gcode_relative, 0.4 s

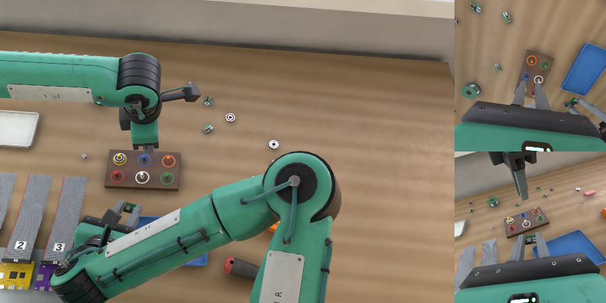R 428 97 92, 84 9 -54, 11 -99 0, 24. L 567 118 113, 0 1 -100, -89 -45 0, 20. Base. Camera 163 -145 966, 46 11 -88, 35 -94 6

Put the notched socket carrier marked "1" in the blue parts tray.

T1 G91 G1 X-16.1 Y-29.1 Z-13.6 A0.0 B0.0 C0.0 S0.7
T2 G91 G1 X104.0 Y2.6 Z-19.1 A-0.4 B-0.4 C28.8 S19.6
